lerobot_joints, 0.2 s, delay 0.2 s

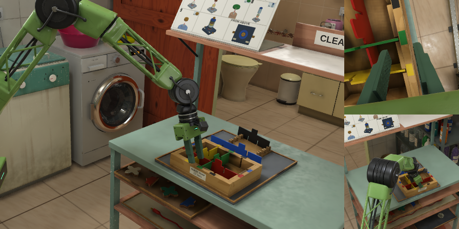R joints 7 31 97 -21 39 58, 897 -159 77, 22 -26 -94, -77 -64 -1, 36. Torso joints 446. Base. Camera 611 -1364 767, 14 91 -39, 99 -13 7
{"j1.pos": 7.1, "j2.pos": 31.4, "j3.pos": 96.8, "j4.pos": -21.2, "j5.pos": 38.7, "j6.pos": 58.3, "grip.pos": 34, "t1.pos": 445.9, "forward.pos": 0.0, "left.pos": 0.0, "turn_left.pos": 0.0}

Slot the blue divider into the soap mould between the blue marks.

{"j1.pos": 4.0, "j2.pos": 34.3, "j3.pos": 89.0, "j4.pos": -21.3, "j5.pos": 43.7, "j6.pos": 60.0, "grip.pos": 14, "t1.pos": 445.8, "forward.pos": 0.0, "left.pos": 0.0, "turn_left.pos": 0.0}
